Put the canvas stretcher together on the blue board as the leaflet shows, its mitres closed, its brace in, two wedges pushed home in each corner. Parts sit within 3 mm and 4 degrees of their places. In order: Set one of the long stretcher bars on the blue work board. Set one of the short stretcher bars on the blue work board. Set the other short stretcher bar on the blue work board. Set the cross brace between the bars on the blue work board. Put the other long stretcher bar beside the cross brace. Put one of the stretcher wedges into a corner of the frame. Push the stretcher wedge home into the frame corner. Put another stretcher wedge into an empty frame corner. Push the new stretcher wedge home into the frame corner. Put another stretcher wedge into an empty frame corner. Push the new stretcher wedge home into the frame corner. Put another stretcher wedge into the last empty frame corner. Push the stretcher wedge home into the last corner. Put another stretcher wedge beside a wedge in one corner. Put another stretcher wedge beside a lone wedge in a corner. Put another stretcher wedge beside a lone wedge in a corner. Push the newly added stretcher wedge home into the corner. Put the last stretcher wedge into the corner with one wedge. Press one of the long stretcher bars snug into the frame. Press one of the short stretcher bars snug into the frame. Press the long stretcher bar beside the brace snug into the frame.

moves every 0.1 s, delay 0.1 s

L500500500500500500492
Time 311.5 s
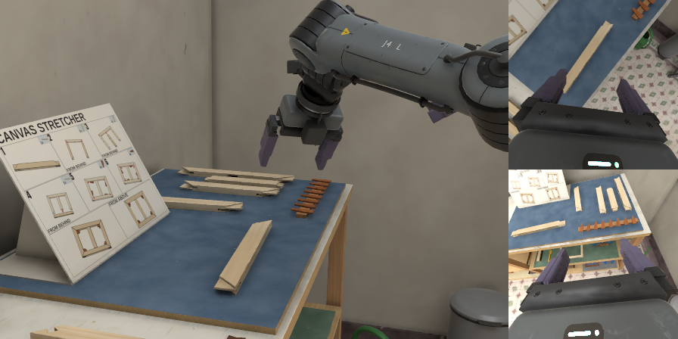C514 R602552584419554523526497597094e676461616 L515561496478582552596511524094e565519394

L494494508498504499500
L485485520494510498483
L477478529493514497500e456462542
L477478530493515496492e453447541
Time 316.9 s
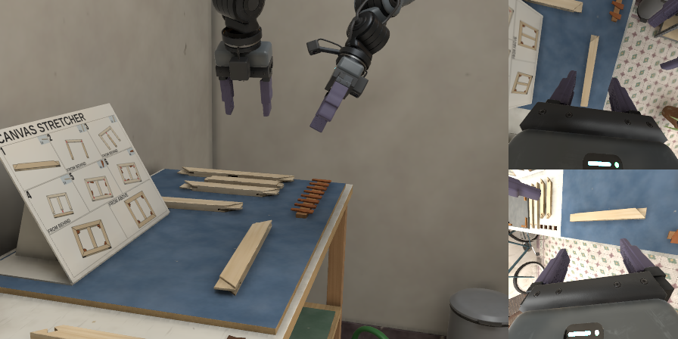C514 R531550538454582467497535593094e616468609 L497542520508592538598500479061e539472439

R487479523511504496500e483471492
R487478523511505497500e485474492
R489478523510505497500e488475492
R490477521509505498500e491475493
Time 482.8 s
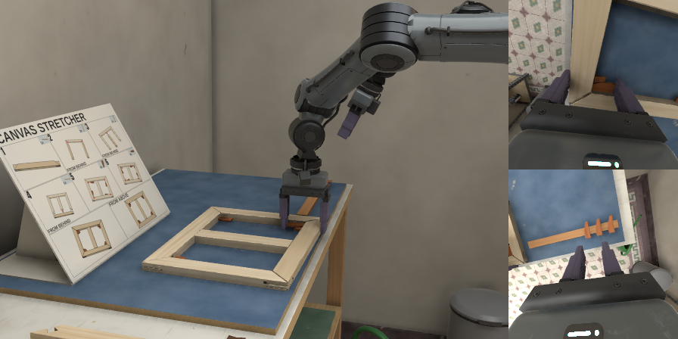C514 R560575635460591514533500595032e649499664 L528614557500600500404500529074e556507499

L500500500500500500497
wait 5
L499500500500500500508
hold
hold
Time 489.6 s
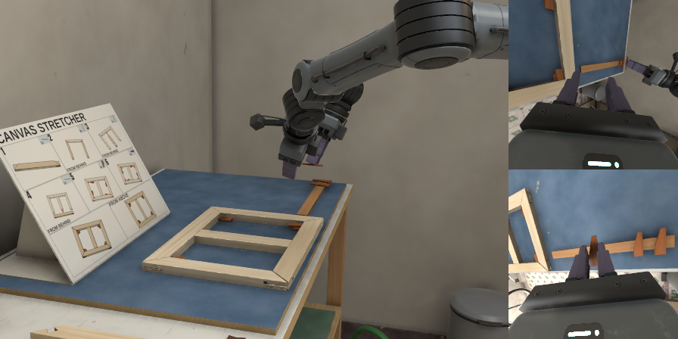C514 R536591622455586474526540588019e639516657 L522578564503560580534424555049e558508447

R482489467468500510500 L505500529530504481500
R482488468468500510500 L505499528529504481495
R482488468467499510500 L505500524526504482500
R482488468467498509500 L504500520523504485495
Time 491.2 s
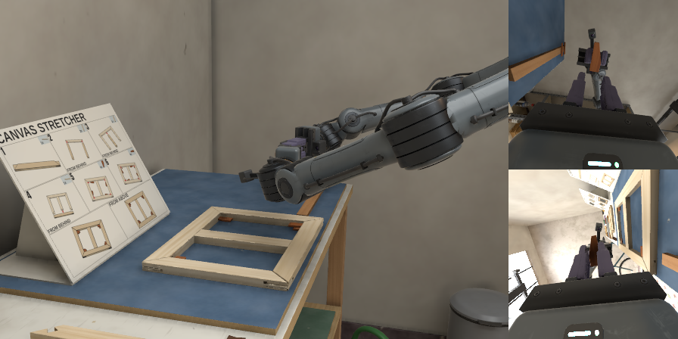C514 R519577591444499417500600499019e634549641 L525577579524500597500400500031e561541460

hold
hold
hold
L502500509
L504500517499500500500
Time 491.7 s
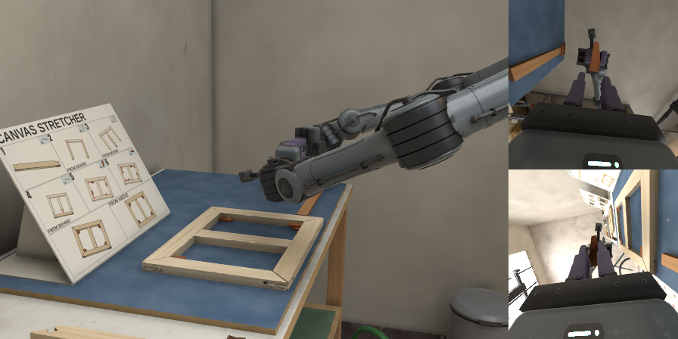C514 R519577591444500417500600500019e634548640 L525578580524500597500400500031e561541461

L505500519
L504501517
L503501512
L502500508
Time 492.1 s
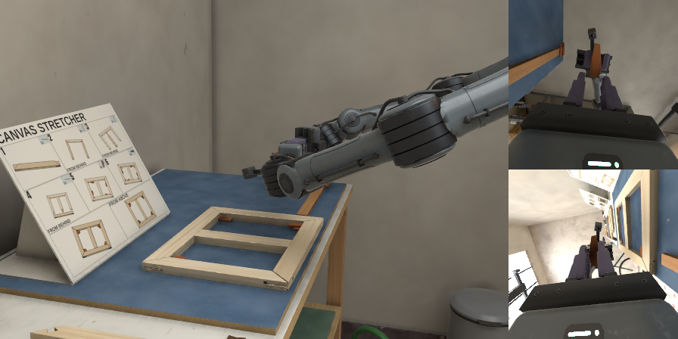C514 R519577591444500417500600500019e634548640 L526578587524500597500400500031e561541466

L501500504
hold
hold
L500500500500500500495
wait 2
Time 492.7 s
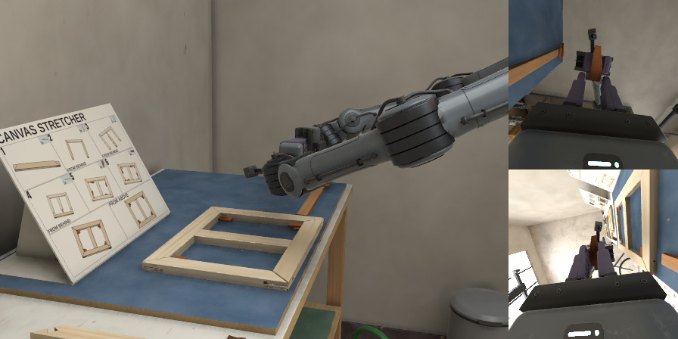C514 R519577591444500417500600500019e634548640 L527578589524500597500400500031e561542467

hold
L500500500500500500495
hold
L500500500500500500495
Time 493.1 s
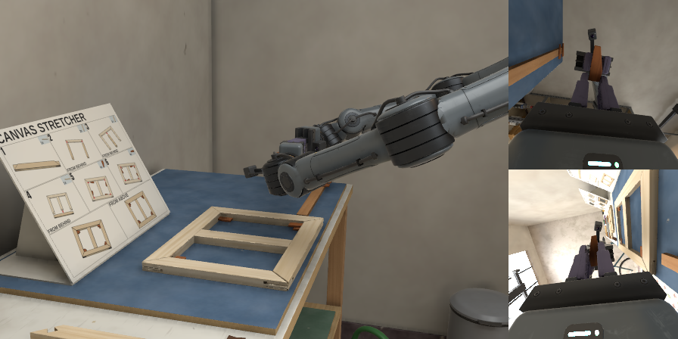C514 R519577591444500417500600500019e634548640 L527578589524500597500400500021e561542467

hold
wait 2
L501501500500500500495
hold
R499499500
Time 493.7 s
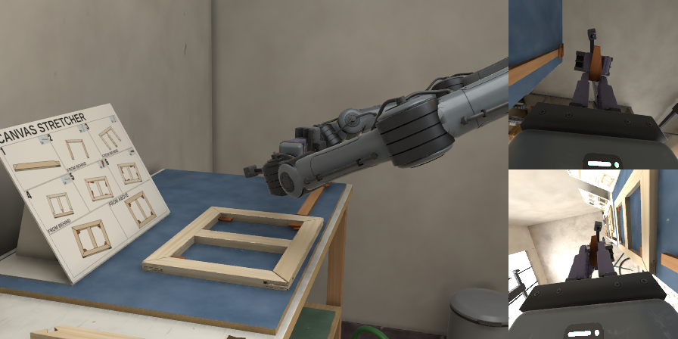C514 R519578591445500417500600500019e634548641 L527578589524500597500400500019e561542467

L500500500
hold
R500499500500500500513
hold
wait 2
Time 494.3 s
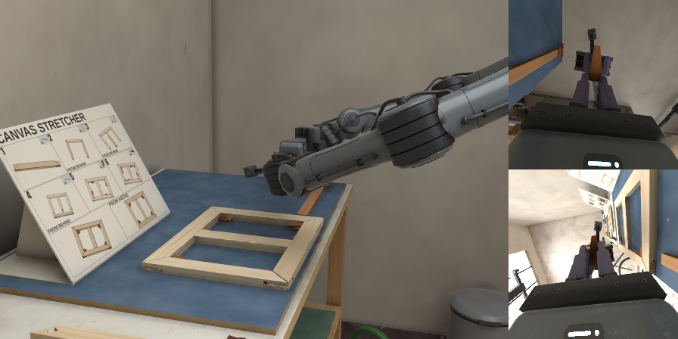C514 R519577591445500417500600500019e634548641 L527577589524500597500400500019e561542467

hold
hold
hold
hold
R510501515501501499500 L496500483499500501500
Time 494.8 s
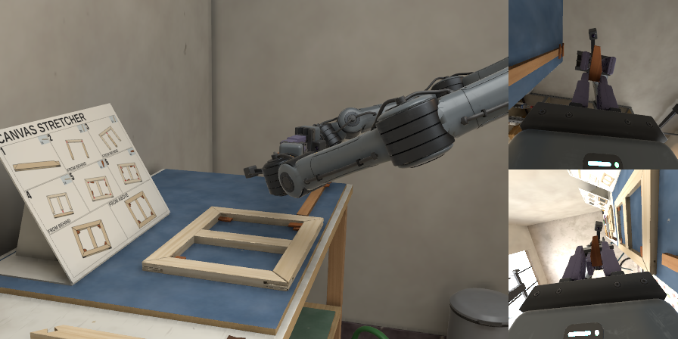C514 R519577591445500417500600500032e634548641 L527578589524500597500400500019e561542467

R520501529504501499500 L491502466497500503500
R527501534513502497500 L487507458492501509500
R529500532523503494500 L485511459487502516500
R527500530530504493500 L483514462483504522500
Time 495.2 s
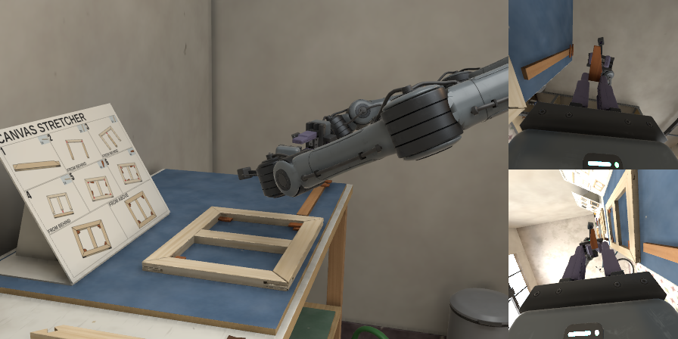C514 R528578602442513419504599514032e643545650 L523580575524511596510401509019e560537459

R526501526533504492500 L484517465480506525500
R526500525534504492500 L484518465478508525500e491452500
R527499526534503491500 L484518465478509524500e492453506
R527499527533503491500 L484517465478511523500e494459509
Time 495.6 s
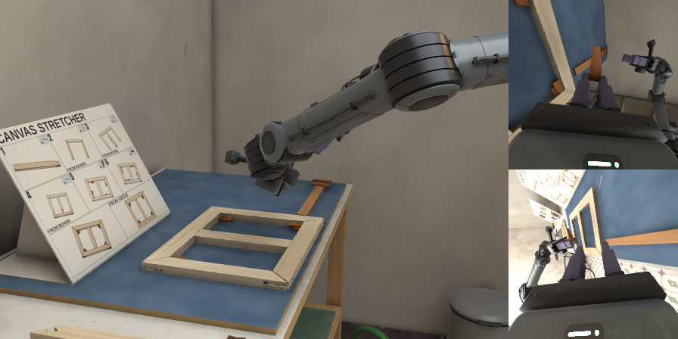C514 R541578616443561445519575564032e656525665 L515588557521551583551422536019e556513454

R526498527533503491500 L483517464478512522500e498469512
R527498527534502490500 L483516463477514520500e497476514
R526497527534502490500 L484515463477516519500e497481516
R523496525530502491500 L484515464476517517500e496486520
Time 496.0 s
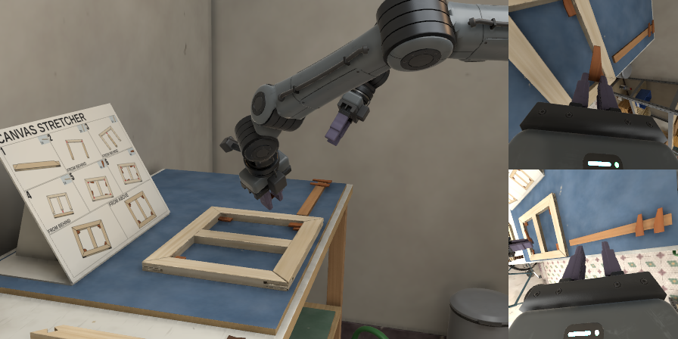C514 R552577626450584480528538588032e656514667 L509594543516578561576451543019e555504458

R520495521526501492500 L484515463476518516500e497490526
R515496515518501493500 L484514463476519514500e497495528
R508498508511501495500 L484513463476519512500e497499529
R504500503 L486512467477518509500e497504529
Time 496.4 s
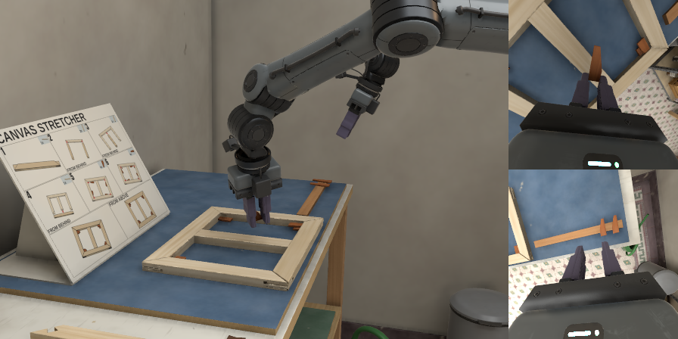C514 R560575635460591512532502595032e650505665 L500601524506597522595488528019e554499470

L488510473480516507500e499507529
L492508482486511504500e499506520
R499500500501500500500 L496505490492506502500e500506512
L498503495496503501500
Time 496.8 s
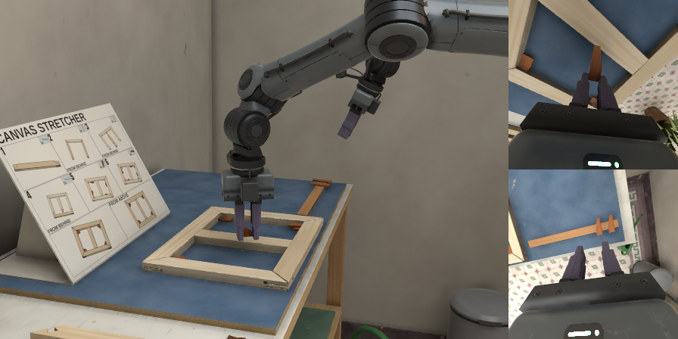C514 R561575636460591514532500595032e650505664 L496604515501600500599499512019e553502478

hold
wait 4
L500500501
hold
L500500501
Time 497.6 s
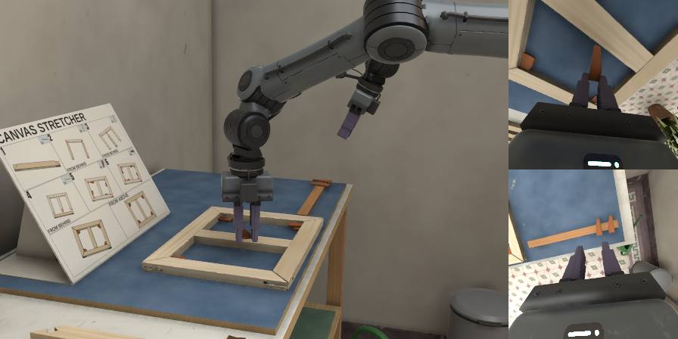C514 R560575635460591514532500595032e649505664 L496604515500600498599500511019e553502479

hold
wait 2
B504498495
B516493483
B529485468
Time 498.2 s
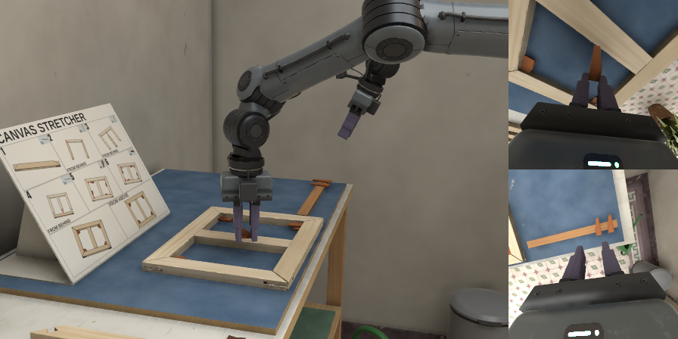C514 R561575637460591514533500594032e650505665 L496605517501600498600500510019e553502480

B538480459
B538480459
B529485468
R502502496499500500500 B514493484
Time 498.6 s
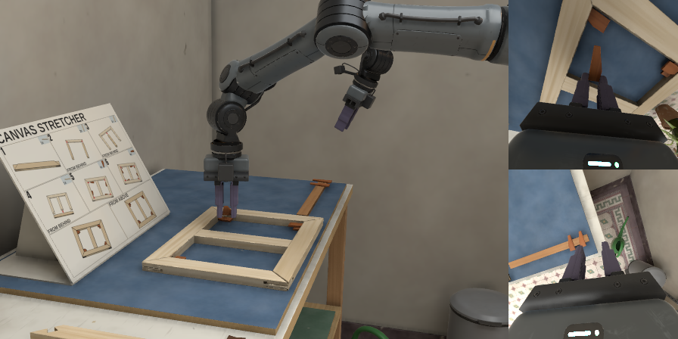C514 R564574667462590519545500589032e656505682 L483604557500600498600500497019e536502513

R502502495
hold
hold
hold
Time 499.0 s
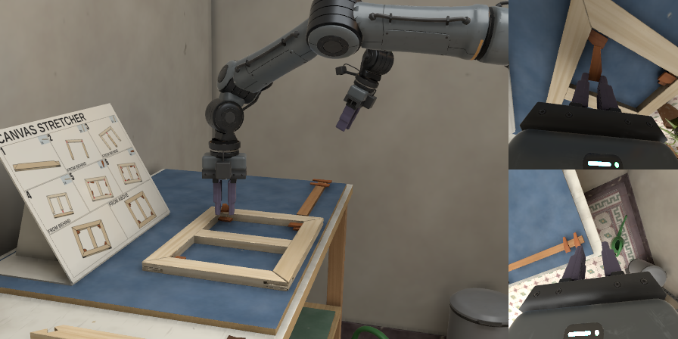C514 R565575666462591519545501589032e657505683 L484605556500600498600500497019e535502513

hold
hold
L498508503
L496516506e501519511
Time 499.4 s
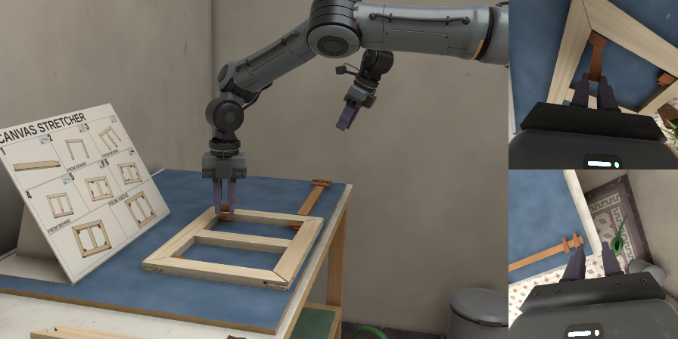C514 R564575667462591519545500589032e657505683 L483606557500600498600500497019e535503514

L498517507e502521510
L498513504e502514508
L498509503e502511506
L499506502e501508503
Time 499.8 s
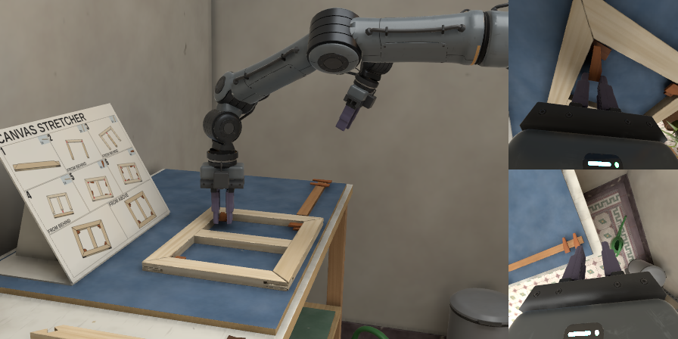C514 R565575667462591519546500589032e657505683 L482612560500600498600500497019e536511519

Le500505501
hold
hold
L500501500
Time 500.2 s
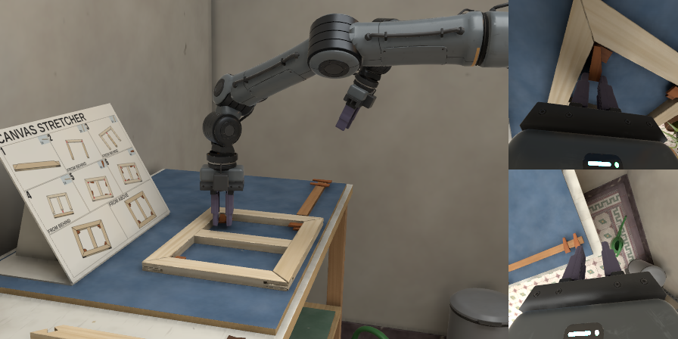C514 R564575667462591519545500589032e657505683 L482612560500600498600500497019e536512519

hold
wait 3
L500500499
hold
L500499499
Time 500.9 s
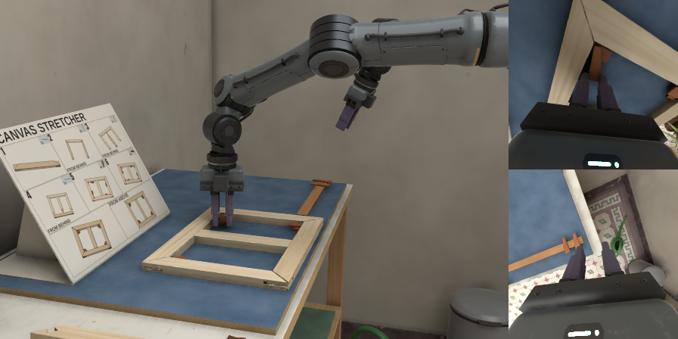C514 R564575667462591519545500589032e657505683 L482613560500600498600500497019e536512519

hold
L500500500
hold
L500500501
L500500502500499500500
